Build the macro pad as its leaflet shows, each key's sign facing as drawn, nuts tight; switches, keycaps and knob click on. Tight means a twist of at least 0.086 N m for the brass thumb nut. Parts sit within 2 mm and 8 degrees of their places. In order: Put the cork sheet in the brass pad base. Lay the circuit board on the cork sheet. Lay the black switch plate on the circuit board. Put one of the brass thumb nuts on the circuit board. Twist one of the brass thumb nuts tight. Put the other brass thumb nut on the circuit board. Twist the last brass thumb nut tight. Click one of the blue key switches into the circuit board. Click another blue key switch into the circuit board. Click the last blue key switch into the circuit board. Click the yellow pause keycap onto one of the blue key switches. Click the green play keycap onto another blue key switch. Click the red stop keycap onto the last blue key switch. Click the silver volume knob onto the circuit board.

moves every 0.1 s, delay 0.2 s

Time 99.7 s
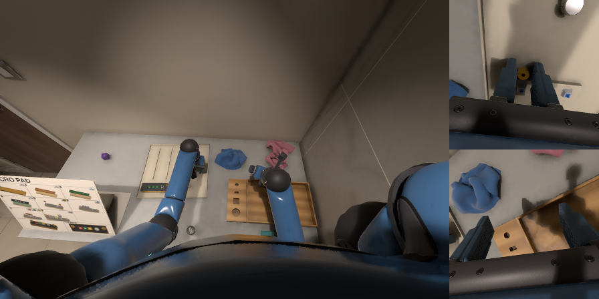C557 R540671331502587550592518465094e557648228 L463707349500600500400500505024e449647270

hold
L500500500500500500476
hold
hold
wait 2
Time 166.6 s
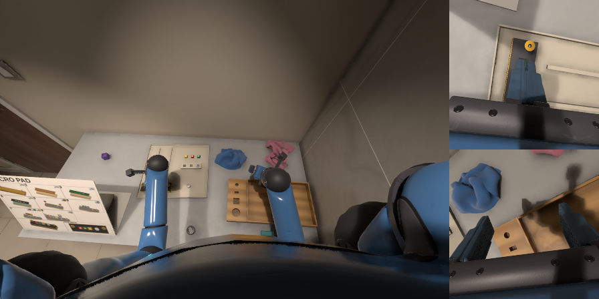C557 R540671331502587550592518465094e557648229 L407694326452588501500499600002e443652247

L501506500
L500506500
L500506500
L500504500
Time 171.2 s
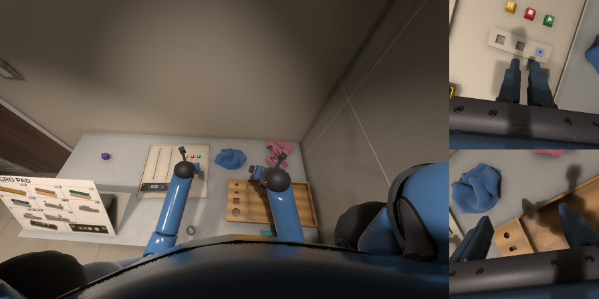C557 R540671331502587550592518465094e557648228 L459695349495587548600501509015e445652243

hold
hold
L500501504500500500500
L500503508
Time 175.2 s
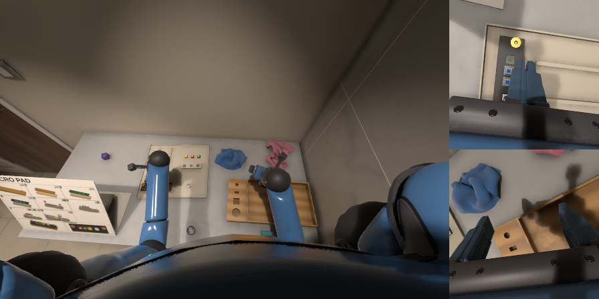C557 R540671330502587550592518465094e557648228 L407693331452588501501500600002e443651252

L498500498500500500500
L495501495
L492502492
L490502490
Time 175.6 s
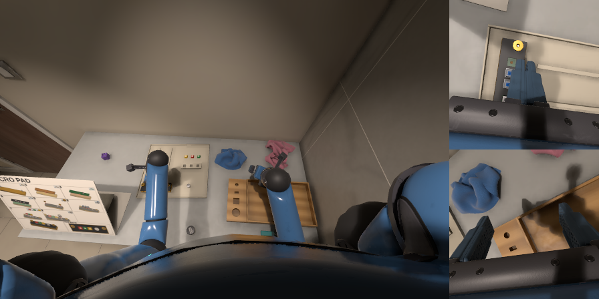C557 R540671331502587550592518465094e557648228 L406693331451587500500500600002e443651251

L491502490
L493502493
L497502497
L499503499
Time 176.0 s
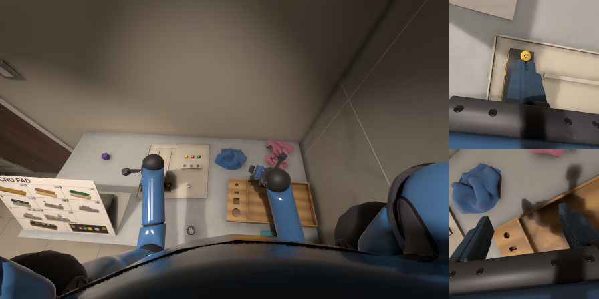C557 R540671331502587550592518465094e557648229 L402694327452588500500500600002e443652248

L500505500
L500506500500499500500
L500506500
L500506500
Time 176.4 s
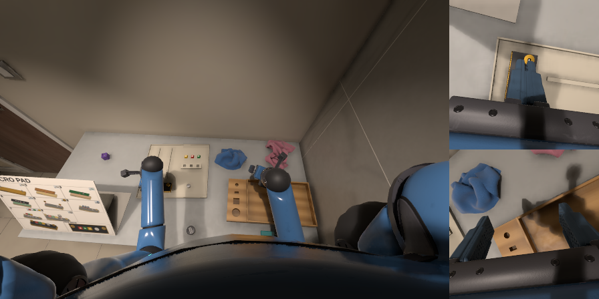C557 R540671331502587550592518465094e557648228 L402695326451587500501500600002e443652247

L500504500
L500502500
hold
hold
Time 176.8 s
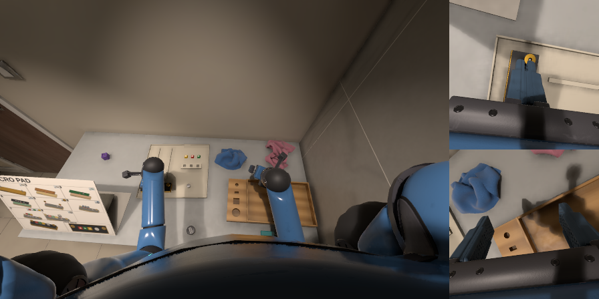C557 R540671331502587550592518465094e557648228 L402698326451587500500500600002e443652247

hold
L500503499
L501506499
L501507499
L501509499
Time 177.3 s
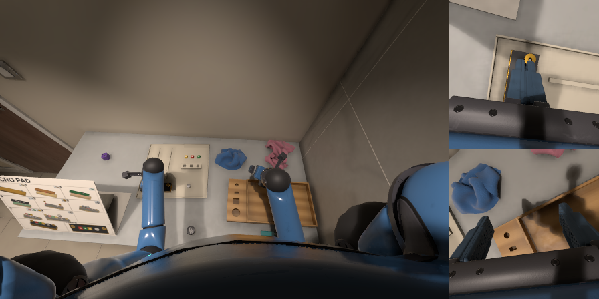C557 R540671331502586550592518465094e557648229 L402699327451587500500499600002e443652248

hold
L501509499
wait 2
L500506499
L500504500
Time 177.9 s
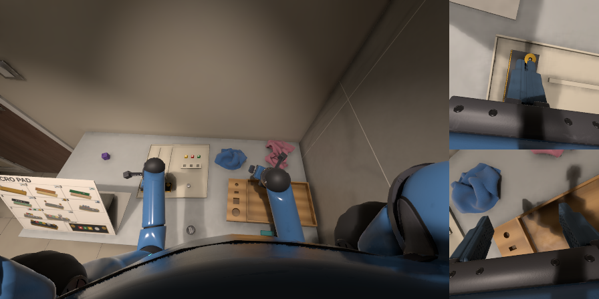C557 R540671331502586550592518465094e557648229 L402699327450587501500499600002e442652248

L500501500
L500499500
L500498500
hold
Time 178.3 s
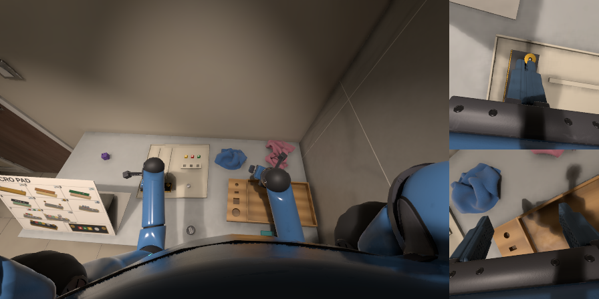C557 R540671330502587550592518465094e557648228 L402699326451587500500500600002e443652247

hold
L500499500500500500513
L500500500
hold
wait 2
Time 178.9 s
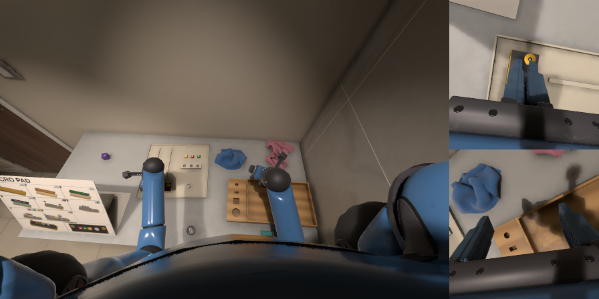C557 R540671331502587550592518465094e557648229 L402699326452587500500500600015e443652248

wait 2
L503494502500500500511
L507489507
L516490517
L526494527500500501500
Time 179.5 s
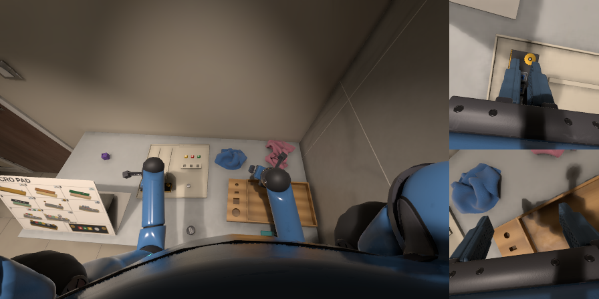C557 R540671331502587550592518465094e557648229 L403697327452588500500500600017e443652249

L534497536
L539499541
L541499542
L542499542
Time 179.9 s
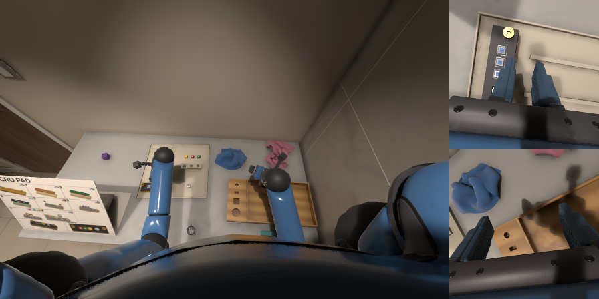C557 R540671331502587550592518465094e557648229 L413695338451587500500500600026e444650259

L541500542500500500500
L540501542
L538504538
L533507533501499500500
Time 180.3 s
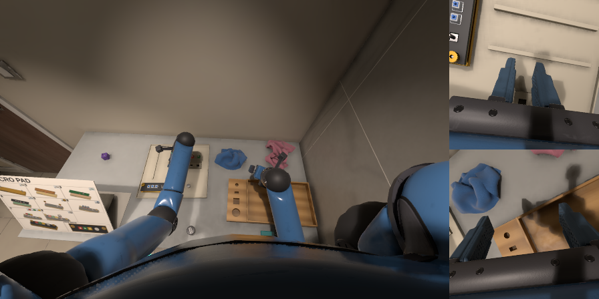C557 R540671331502587550592518465094e557648228 L431695357450587499499500600026e450643278

L522508523
L511507512
L504505504
hold
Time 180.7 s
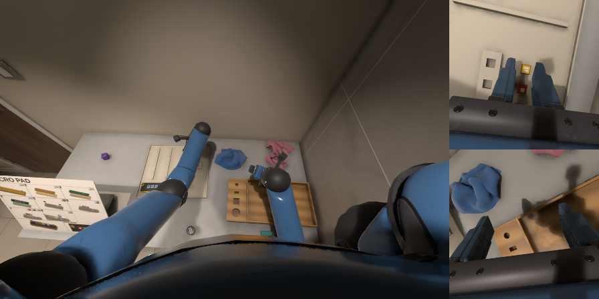C557 R540671330502587550592518465094e557648228 L445697371449586499498500600026e457632295

hold
hold
L497502500
L493506500500501500500
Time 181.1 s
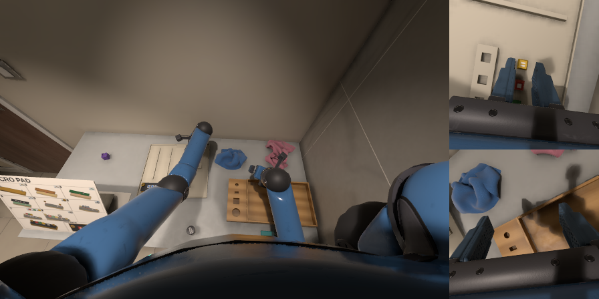C557 R540671331502587550592518465094e557648229 L447699372450586499498500600026e458630297

L490510499
L489513499500501500500
L492511499
L496506500
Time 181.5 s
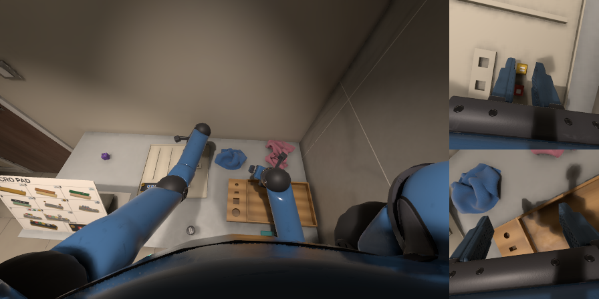C557 R540671330502587550592518465094e557648228 L444701372450586500499500600026e457630297

hold
L500500500
L500500500500500500474
hold
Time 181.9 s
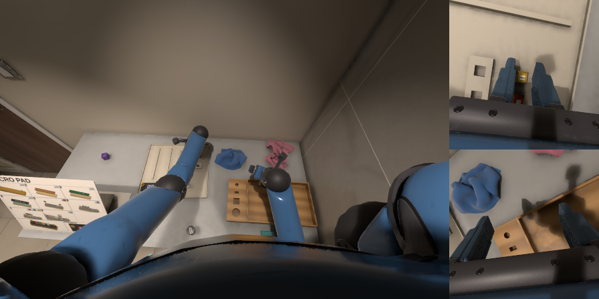C557 R540671331502587550592518465094e557648228 L442704372450586500500500600026e456630297

hold
hold
hold
hold
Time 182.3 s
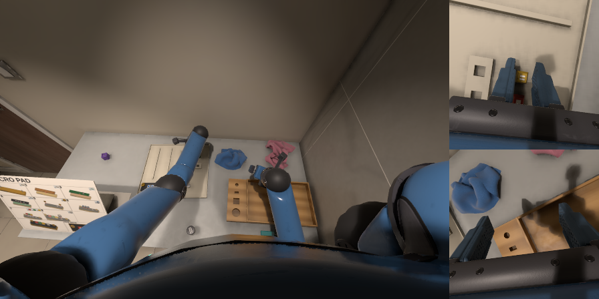C557 R540671331502587550592518465094e557648228 L442705372450586500500500600015e456630297

hold
hold
L500494499
L498488497
L493482489
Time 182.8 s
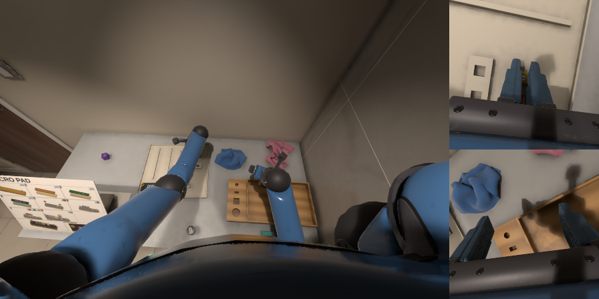C557 R540671330502587550592518465094e557648228 L442704372450586500500500600013e456631297

L486478478
L478483466
L471491457
L468497452
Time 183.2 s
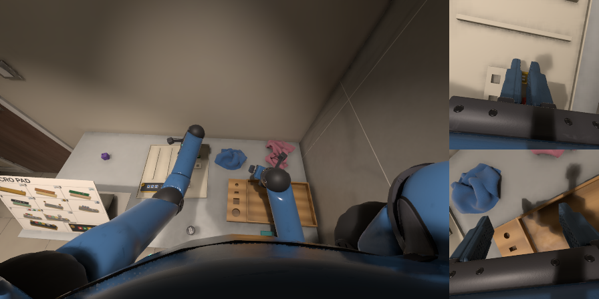C557 R540671330502587550592518465094e557648228 L436696363450587501500499600013e452640284

L468499452
L470500455
L474500460
L481500470
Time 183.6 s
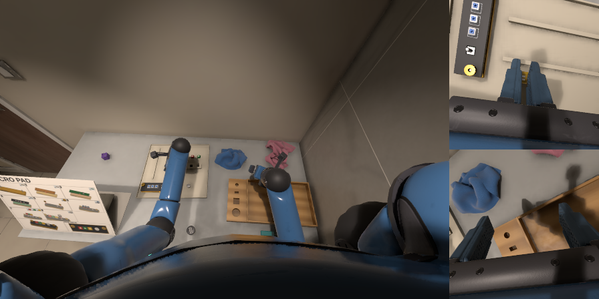C557 R540671331502587550592518465094e557648229 L422695343450587501500499600013e446649263

L488500482
L494501492
hold
hold
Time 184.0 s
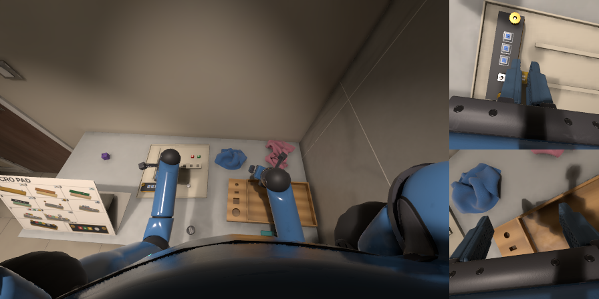C557 R540671331502587550592518465094e557648229 L416695334450586500500500600013e444651254

hold
L499499497
L497500494
L493501490
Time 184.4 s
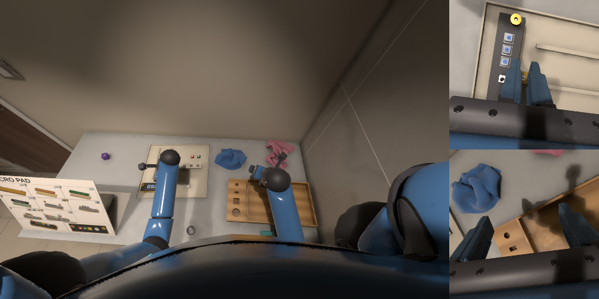C557 R540671330502587550592518465094e557648228 L416695333450586500500500600013e444651253

L491500487
L491500487
L493501489
L496502493
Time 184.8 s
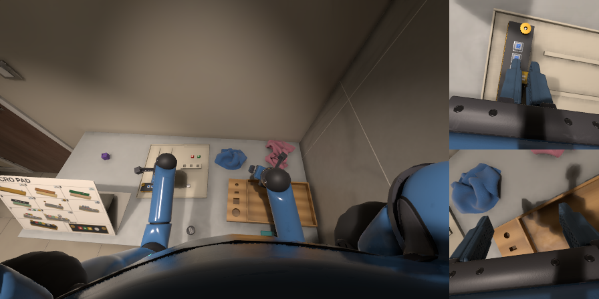C557 R540671331502587550592518465094e557648228 L413695329450587500500500600013e444652250

L498502498
L499503500
L500505500500501500500
L500505500
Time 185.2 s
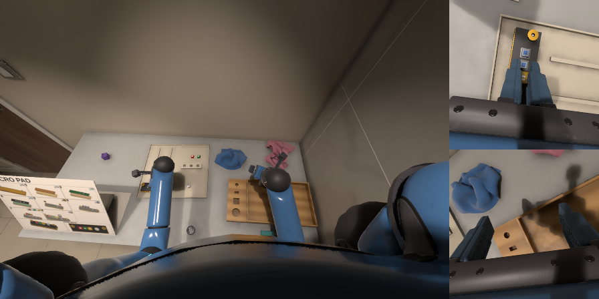C557 R540671331502587550592518465094e557648228 L411696326450586500500500600013e444652247

L500503500
L500503500
L500505500
L500506500
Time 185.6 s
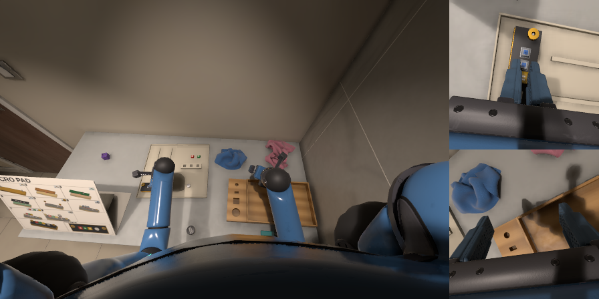C557 R540671331502586550592518465094e557648229 L411697327450586501501500600013e444652247

L500507500
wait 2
L500504500
L500502500
L500500500
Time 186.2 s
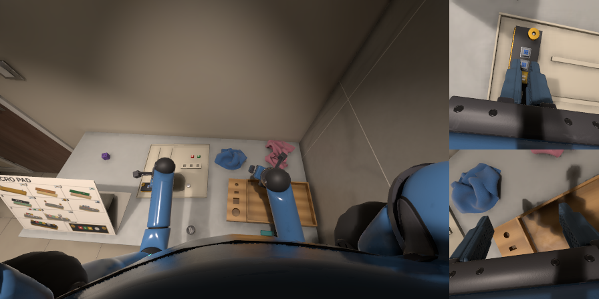C557 R540671331502586550592518465094e557648229 L411698327449586501501499600013e443652247

L500498500
hold
hold
L500499500500500500510
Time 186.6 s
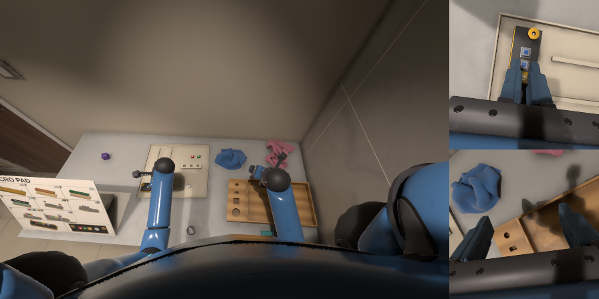C557 R540671330502587550592518465094e557648228 L411698326450586500501500600013e444652246

L500500500500500500509
hold
hold
hold
hold
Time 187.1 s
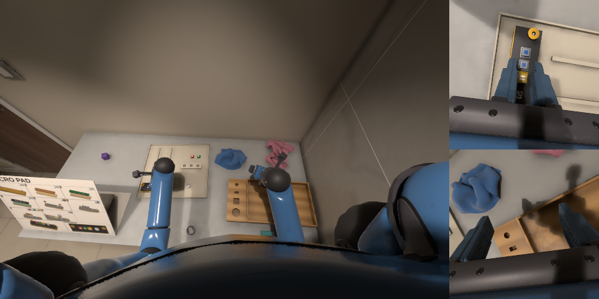C557 R540671331502587550592518465094e557648228 L411698326450586500501500600022e444652246

hold
L501494500500500500504
L502488501
L507485507500500499500
L515484515500500498500
L526490525500500497500
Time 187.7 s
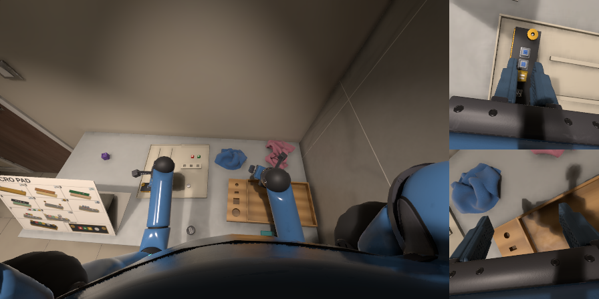C557 R540671331502587550592518465094e557648229 L412694327450587500501500600022e444652248

L535497532500500497500
L541499537500500496500
L543500539500500495500
L542500539500500495500
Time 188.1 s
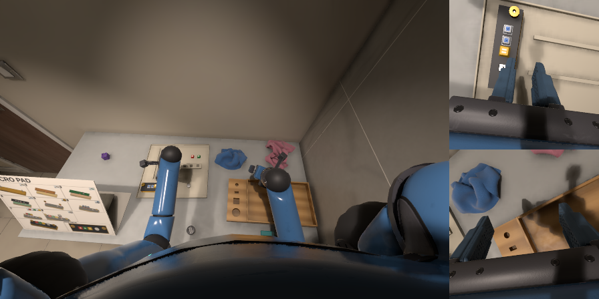C557 R540671331502587550592518465094e557648229 L423691337453588501501500600026e445650258

L542499539500500495500
L543499539500500495500
L542501538500500495500
L539504535500500495500
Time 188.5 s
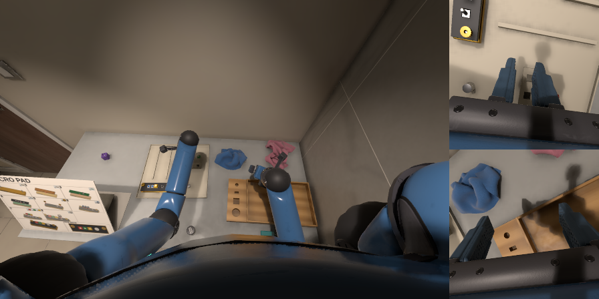C557 R540671331502587550592518465094e557648228 L442691354459591500501500600026e451644276

L533508530501501495500
L522514521
L512517511501500498500
L505514504
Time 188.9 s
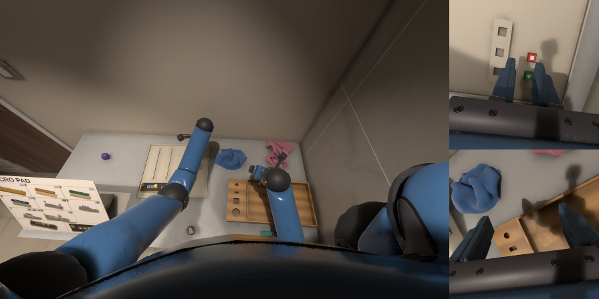C557 R540671330502587550592518465094e557648228 L459693370465594500501501600026e458633292

L500509501
L499505501
hold
hold
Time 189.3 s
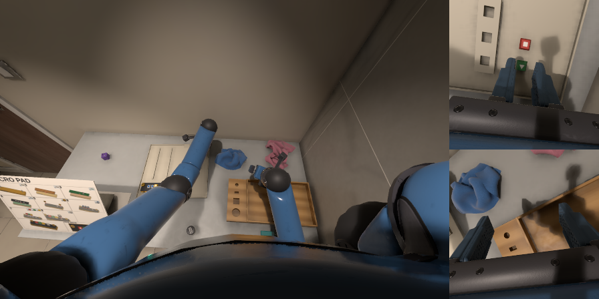C557 R540671331502587550592518465094e557648228 L462699373467594500501500600026e460630297

hold
L498502499
L496505499
L494510498500499500500
L494513498
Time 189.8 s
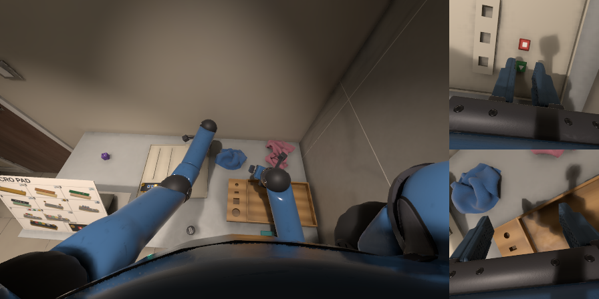C557 R540671331502587550592518465094e557648228 L462700373467594501501500600026e460630297

L496511499500499500500
L499506500
L500502500
hold
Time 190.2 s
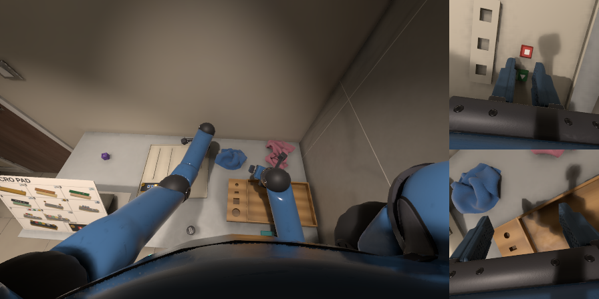C557 R540671331502587550592518465094e557648228 L460705372467594500499500600026e459630297

L500500499500500500474
hold
hold
L500499500
hold
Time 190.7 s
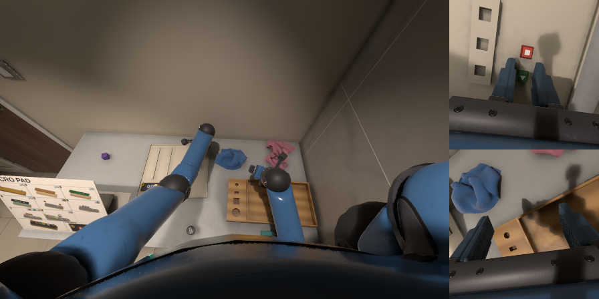C557 R540671331502587550592518465094e557648228 L460705372467594500499500600026e459630297

hold
hold
hold
L500495500
L499489499
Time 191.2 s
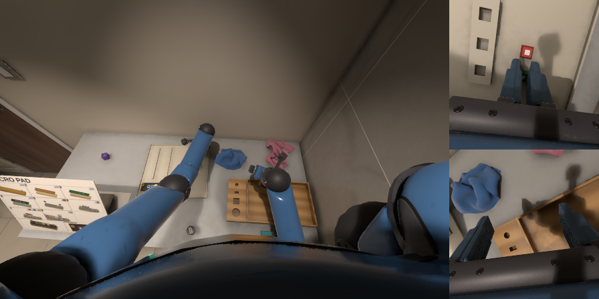C557 R540671331502587550592518465094e557648228 L460705372467594500499500600013e459630297

L495481495
L489475489
L479478481
L470485472
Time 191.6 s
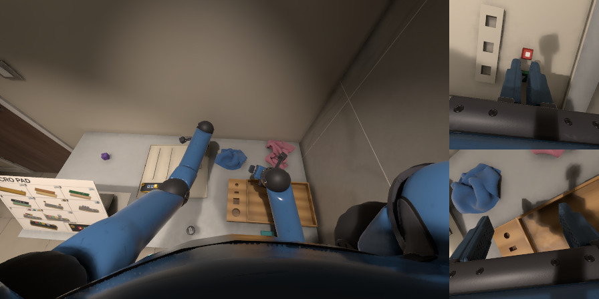C557 R540671330502587550592518465094e557648228 L458699371467594500499499600013e458632294

L464493466
L461498463
L460500462499501501500
L461501462
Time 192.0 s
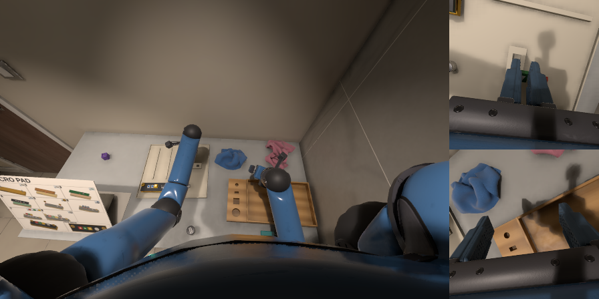C557 R540671331502587550592518465094e557648228 L445693358467594501499499600013e452642281

L461501461
L461500462
L464501466
L469503470
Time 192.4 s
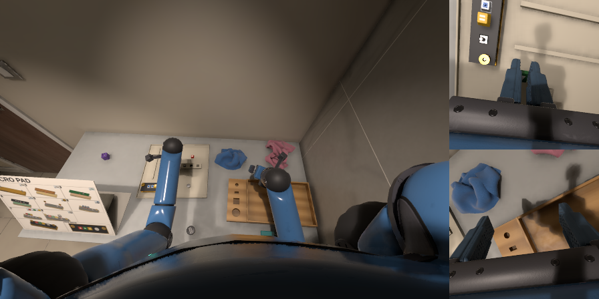C557 R540671331502587550592518465094e557648228 L425693339467594500500500600013e444650260

L478505479
L487505487
L494503494
hold
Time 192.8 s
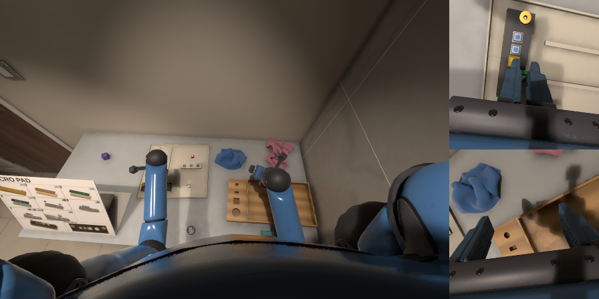C557 R540671331502587550592518465094e557648229 L415695329467594500500500600013e443652251

hold
L497500499
L494500498
L489500497
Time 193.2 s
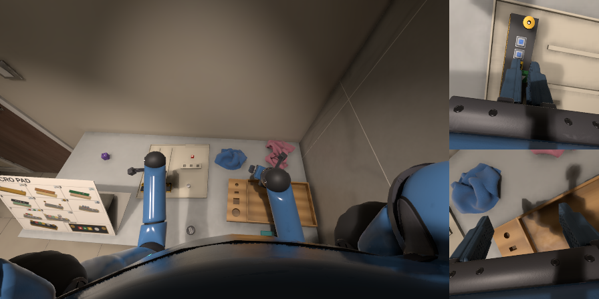C557 R540671331502587550592518465094e557648228 L414695329466594500500500600013e443652250

L485500495
L486500495
L490500497
L494501498
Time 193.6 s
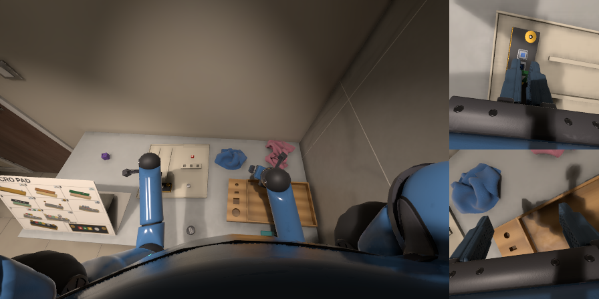C557 R540671331502587550592518465094e557648228 L408695327467594500500500600013e442652249

L498503499
L500505500
L500506500
L500505500
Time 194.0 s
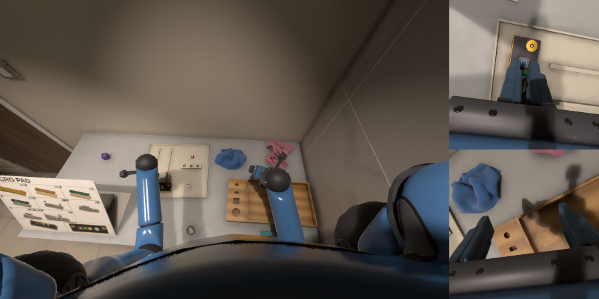C557 R540671331502587550592518465094e557648228 L406696326466594500500500600013e442652249

L500503500
L500503500
L500505500
L500506500
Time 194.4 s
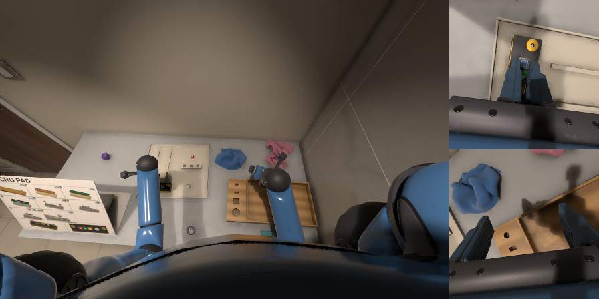C557 R540671331502586550592518465094e557648229 L406698327466594500500500600013e442652249

L500507500
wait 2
L500504500
L500502500
L500500500
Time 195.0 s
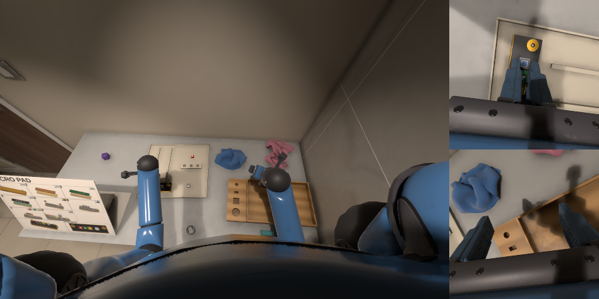C557 R540671331502586550592518465094e557648229 L406698327466594500500500600013e442652249

L500498500
hold
hold
L500499500501500500510
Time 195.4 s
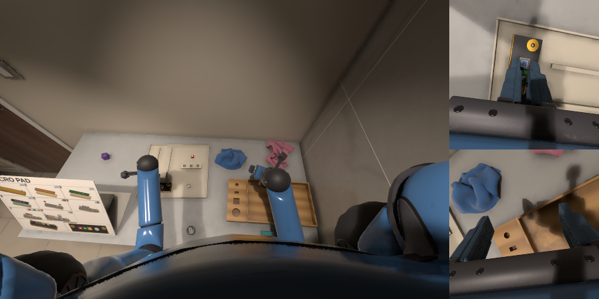C557 R540671330502587550592518465094e557648228 L407698326467594500500500600013e442652248

L500500500501500500509
hold
hold
hold
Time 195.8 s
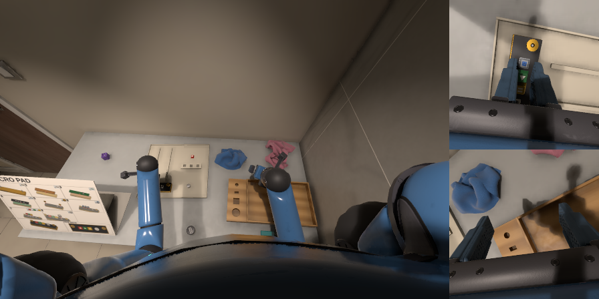C557 R540671331502586550592518465094e557648229 L407698326467594501500499600023e442652248

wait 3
L500495500499500500504
L501490501
L506490506
L512493512
